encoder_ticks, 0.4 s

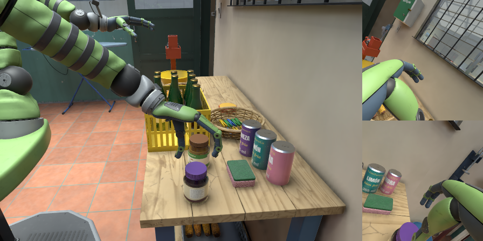R joints -8 32 5 107 72 -46 -64, 732 -218 148, 29 -13 -95, 86 -40 32, 91, tips 15 -12 143, 23 93 144, 6 94 144. L joints -1 -14 -2 137 32 -30 24, 581 324 397, 85 -38 -35, -46 -88 -15, 118, tips 15 27 141, 23 -110 144, 6 -110 144. Torso joints 400. Camera 668 -722 485, 5 90 -44, 100 -7 -2
1960,2409,2105,3267,2866,1528,1318,91,15,-12,143,23,93,144,6,94,144,2031,1884,2024,3601,2408,1705,2316,118,15,27,141,23,-110,144,6,-110,144,400

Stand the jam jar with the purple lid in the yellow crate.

1965,2438,2097,3282,2812,1518,1377,81,15,-6,144,23,90,144,6,92,144,2032,1884,2024,3601,2408,1705,2316,118,15,27,141,23,-110,144,6,-110,144,400
